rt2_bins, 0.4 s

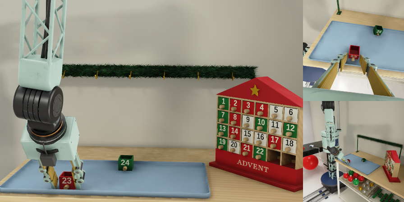R 512 -125 38, 1 67 -74, 100 -2 0, 54. Base. Camera 796 -1362 448, -4 99 -15, 100 4 1

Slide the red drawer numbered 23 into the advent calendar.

0 128 128 128 128 128 128 235 128 128 128
